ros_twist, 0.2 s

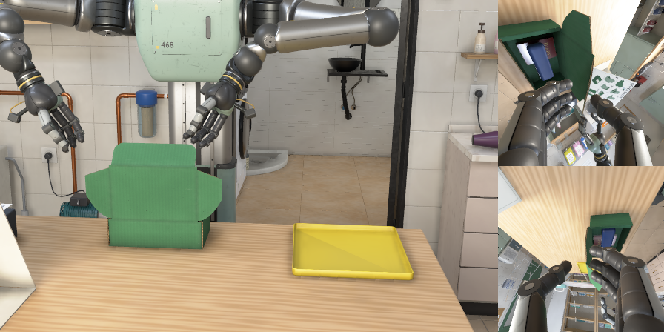R 546 -216 255, 16 54 -83, -99 7 -14, 28, tips 0 -24 145, 23 22 146, 0 22 146, -23 22 146. L 471 70 267, 53 -49 -69, 79 0 61, 28, tips 0 24 145, 23 -22 147, 0 -22 147, -23 -22 147. Base. Camera 2025 313 595, -97 -7 -25, -7 100 1

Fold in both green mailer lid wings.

right_twist: {linear: {x: 0.000, y: 0.004, z: 0.001}, angular: {x: 0.00, y: 0.00, z: 0.00}}
right_gripper: {position: 0.028}
right_thumb: {thumb_x: 0.000, thumb_y: 0.000, thumb_z: 0.000}
right_index: {index_x: 0.000, index_y: 0.000, index_z: 0.000}
right_middle: {middle_x: 0.000, middle_y: 0.000, middle_z: 0.000}
right_ring: {ring_x: 0.000, ring_y: 0.000, ring_z: 0.000}
left_twist: {linear: {x: 0.070, y: 0.197, z: -0.015}, angular: {x: -0.17, y: 0.70, z: 0.13}}
left_gripper: {position: 0.028}
left_thumb: {thumb_x: 0.000, thumb_y: 0.000, thumb_z: 0.000}
left_index: {index_x: 0.000, index_y: 0.000, index_z: 0.000}
left_middle: {middle_x: 0.000, middle_y: 0.000, middle_z: 0.000}
left_ring: {ring_x: 0.000, ring_y: 0.000, ring_z: 0.000}
cmd_vel: {linear: {x: 0.000, y: 0.000}, angular: {z: 0.00}}
